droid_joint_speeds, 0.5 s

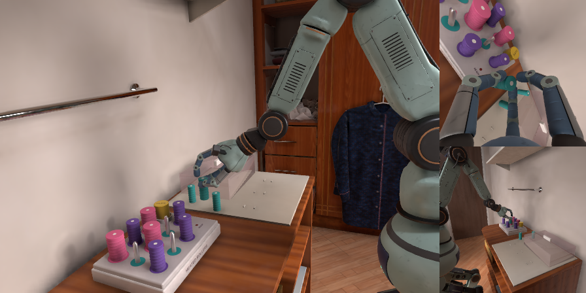R joints -10 9 135 -1 -29 58, 498 100 180, 78 17 -60, 47 -78 40, 23, tips 0 -21 146, 14 8 144, -18 11 146. Torso joints 149. Base. Camera 104 786 486, 42 -87 -27, -91 -42 -7

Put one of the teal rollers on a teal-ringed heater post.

[-0.42, 0.28, -0.51, 1.26, 0.08, -0.88, 0.95, 0.000, 0.000, 0.000, 0.000, 0.000, 0.000, 0.000, 0.000, 0.000, 0.000, 0.000, 0.000, 0.000]
